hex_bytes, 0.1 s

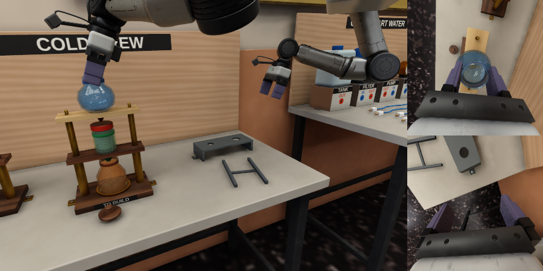R 261 171 948, -33 94 -8, -21 1 98, 94. L -275 56 595, -35 92 -15, -41 0 91, 49. Camera 386, -1 34 94, 100 3 0

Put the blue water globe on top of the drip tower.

80080080080080080000080080080080080080052D
